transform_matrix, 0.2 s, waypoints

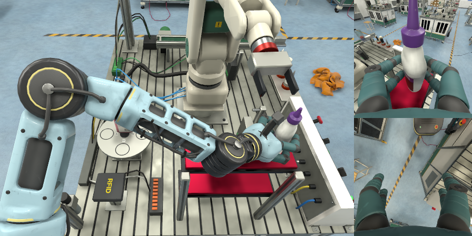R 506 -236 398, 0 0 -100, 0 100 0, 112, tips 19 -66 131, 19 66 131, -19 66 131, -19 -66 131. L 643 207 464, 93 1 -37, 1 -100 0, 35, tips 19 24 130, 19 -28 131, -19 -24 130, -19 27 131. Camera 245 68 922, 34 53 -78, 86 -50 3
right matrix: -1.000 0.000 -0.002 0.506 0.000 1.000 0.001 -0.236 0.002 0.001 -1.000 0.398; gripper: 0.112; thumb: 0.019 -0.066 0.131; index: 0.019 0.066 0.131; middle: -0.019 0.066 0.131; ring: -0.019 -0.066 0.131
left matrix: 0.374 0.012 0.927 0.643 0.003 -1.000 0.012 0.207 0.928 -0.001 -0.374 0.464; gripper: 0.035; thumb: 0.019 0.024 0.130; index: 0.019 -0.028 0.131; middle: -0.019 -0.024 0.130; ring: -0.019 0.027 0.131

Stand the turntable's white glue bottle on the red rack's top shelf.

right matrix: -1.000 0.000 -0.001 0.505 0.000 1.000 0.001 -0.236 0.001 0.001 -1.000 0.398
left matrix: 0.373 0.012 0.928 0.642 0.003 -1.000 0.012 0.207 0.928 -0.002 -0.373 0.459; gripper: 0.020; thumb: 0.019 0.013 0.127; index: 0.019 -0.009 0.125; middle: -0.019 -0.008 0.125; ring: -0.019 0.011 0.126
